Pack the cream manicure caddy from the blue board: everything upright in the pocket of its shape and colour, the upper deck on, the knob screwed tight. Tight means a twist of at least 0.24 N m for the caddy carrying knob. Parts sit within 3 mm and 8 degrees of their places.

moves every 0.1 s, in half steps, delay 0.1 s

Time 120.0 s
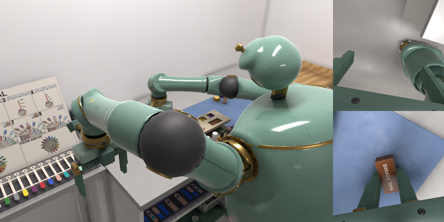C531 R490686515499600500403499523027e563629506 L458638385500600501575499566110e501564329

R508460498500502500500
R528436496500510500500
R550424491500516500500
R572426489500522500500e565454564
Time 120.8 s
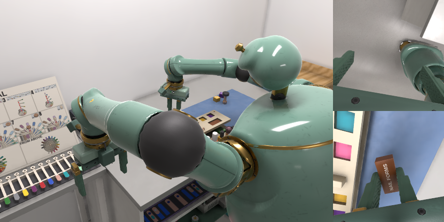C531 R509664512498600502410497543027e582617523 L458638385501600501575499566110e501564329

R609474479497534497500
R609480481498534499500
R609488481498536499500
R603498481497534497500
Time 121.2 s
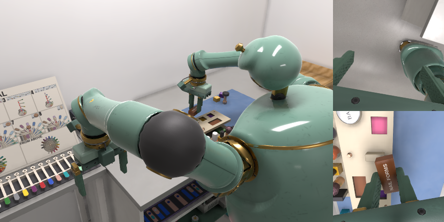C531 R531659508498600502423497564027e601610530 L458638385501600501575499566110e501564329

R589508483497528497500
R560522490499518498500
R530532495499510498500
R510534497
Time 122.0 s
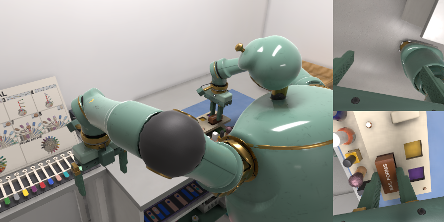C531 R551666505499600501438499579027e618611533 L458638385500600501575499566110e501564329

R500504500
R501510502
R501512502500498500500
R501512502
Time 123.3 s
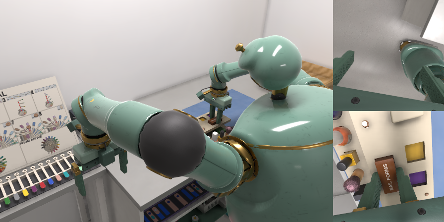C531 R551671506499600501438499578038e618614534 L458638385500600501575499566110e501564329

hold
R501490498
R502476499
R513470502
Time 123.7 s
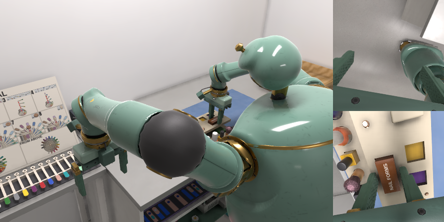C531 R551670506499600501438499578038e618614534 L458638385500600501575499566110e501564329

R533472505
R561482509500500500508
R586492514
R598504514
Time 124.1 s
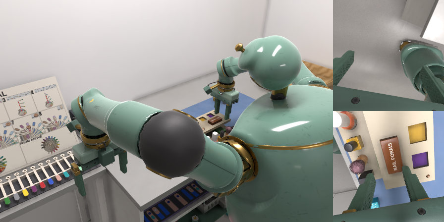C531 R559665507499600501438498578046e625611533 L458638385501600501575499566110e501564329

R601512515
R601520515
R600526513499502496500
R591536512
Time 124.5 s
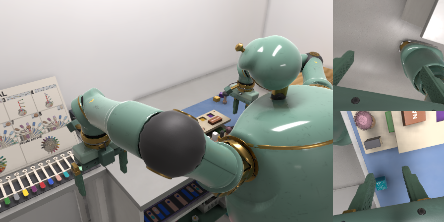C531 R578667510498600501438498578046e648614529 L458638385501600501575499566110e501564329

R576546510499500498500
R554550507
R526546503
R506532500
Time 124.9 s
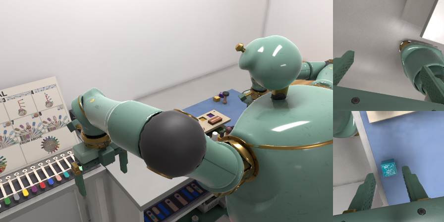C531 R594677512499600501438499578046e666619521 L458638385500600501575499566110e501564329

R500514500
R502502499
hold
hold
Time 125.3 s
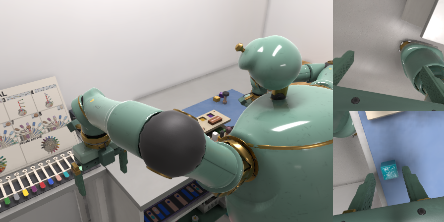C531 R594680512500600501438499578046e666620520 L458638385500600501575499566110e501564329

R501510502
R501520504
R501524502
R500520500500500500500
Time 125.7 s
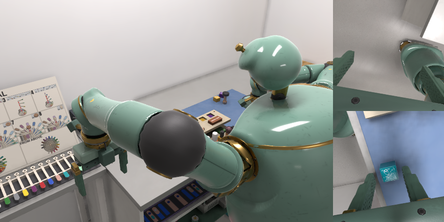C531 R595683513500600501438499579046e666621520 L458638385500600501575499566110e501564329

R499512498
hold
hold
R500498500500500500460
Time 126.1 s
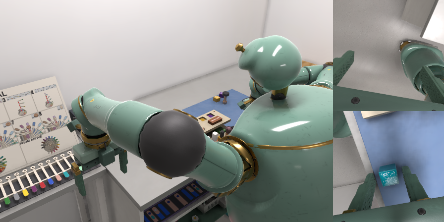C531 R594685513500600501438500579046e666622520 L458638385500600501575499566110e501564329

R500498500500500500460
R500500500500500500472
hold
R502496499
R502482499
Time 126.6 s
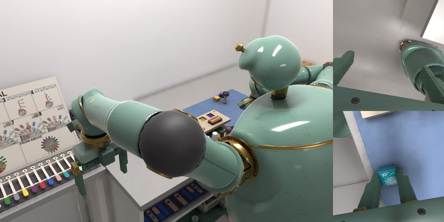C531 R594685513500600501438500579026e666622520 L458638385500600501575499566110e501564329

R498462499
R482442495
R462430491
R437434484
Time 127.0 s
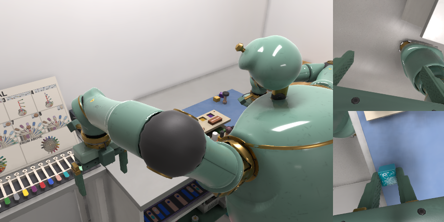C531 R594680513500600501438499579026e665620521 L458638385500600501575499566110e501564329

R418444477
R408456474
R403462471
R401470470e384464523
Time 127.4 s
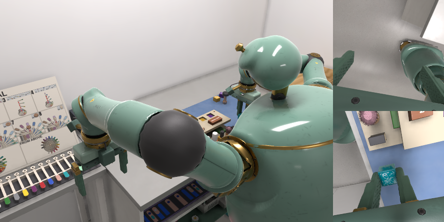C531 R580667509500600501438500579026e646614530 L458638385500600501575499566110e501564329

R401476470
R401480470
R399482470
R399486470
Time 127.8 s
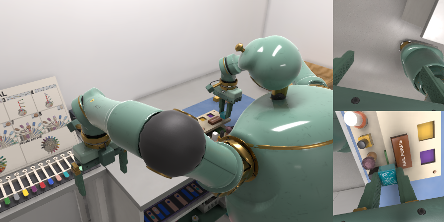C531 R557661502501600500438500579026e622608533 L458638385500600501575499566110e501564329

R399488470
R397492471
R397494471
R397498471
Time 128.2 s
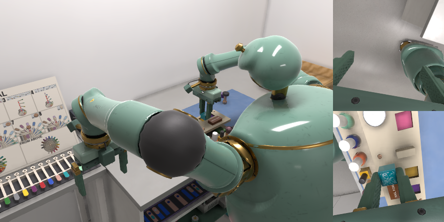C531 R538658496501600500438500579026e599604529 L458638385500600501575499566110e501564329

R399502470
R408508474
R422514478
R450524486
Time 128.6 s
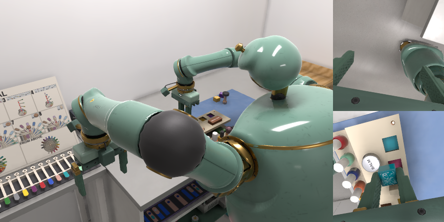C531 R515659489501600500438501578026e580604520 L458638385500600501575499566110e501564329

R475532493
R492534500
R499530502
R501516502
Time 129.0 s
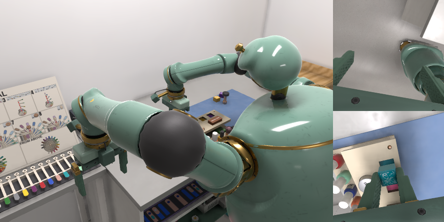C531 R507664487500600500438500579026e574609516 L458638385500600501575499566110e501564329

hold
hold
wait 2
R501500496
R502502493
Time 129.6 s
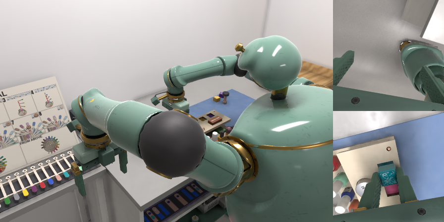C531 R507667487500600500438500579026e574610517 L458638385500600501575499566110e501564329

R503504495
R502506499
R502508499
R500510500
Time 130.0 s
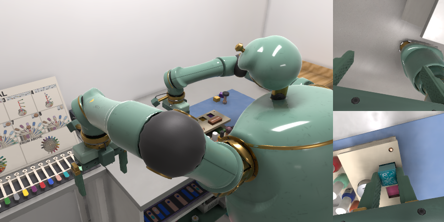C531 R508668487500600500438500579026e574611516 L458638385500600501575499566110e501564329

R500512500
R502512499
R502508499
hold
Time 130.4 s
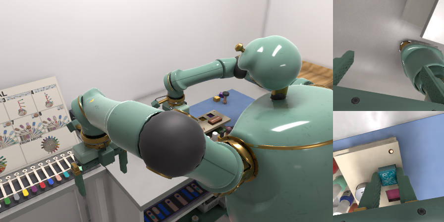C531 R508670487500600500438500579026e573613517 L458638385500600501575499566110e501564329

hold
R500500500500500500510
hold
hold
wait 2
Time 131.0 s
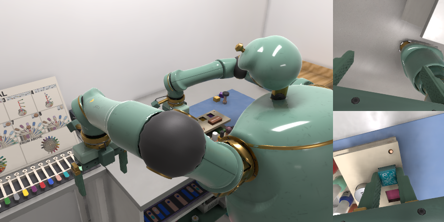C531 R508670487500600500438500579034e573613517 L458638385500600501575499566110e501564329

hold
R502490499
R502474501
R510466514500508500500
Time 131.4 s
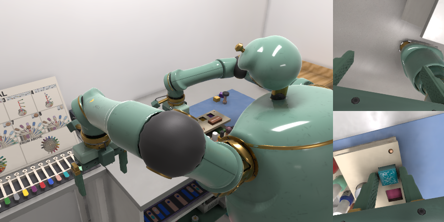C531 R508669487500600500438500578036e573613517 L458638385500600501575499566110e501564329

R523466533500518500500
R535472554500528500500
R544480568500534500500
R547488573500538500500e560494534
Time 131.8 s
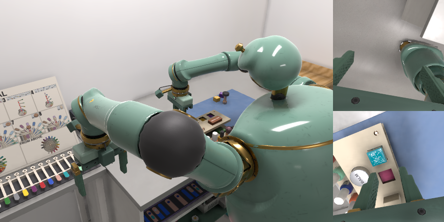C531 R513663495500600500450500587036e579607520 L458638385500600501575499566110e501564329

R548490575499538498500
R546494576499538498507
R546496576500538500500
R548498575500538500500
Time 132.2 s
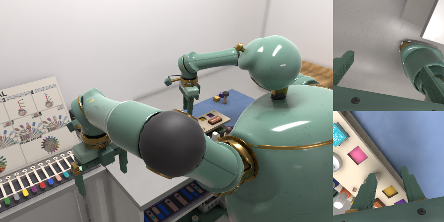C531 R521662509500600500473500596041e592606526 L458638385500600501575499566110e501564329

R548498575500538500500
R547498573500538500500
R547500573501538498500
R548502575501538498500
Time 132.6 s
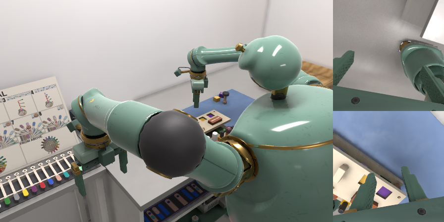C531 R532661527500600499504501600043e604605530 L458638385500600501575499566110e501564329

R546502576502538499500
R546504576500538500500
R548506575500538500500
R548506575502538499500
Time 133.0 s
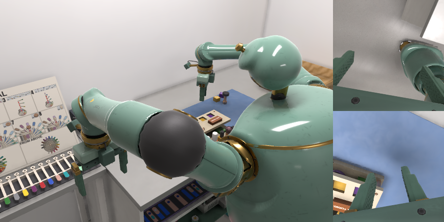C531 R542662543500600499532501595043e612606532 L458638385500600501575499566110e501564329

R547506573502540499500
R547508573502538499500
R548510575500538500500
R546514576500538500500
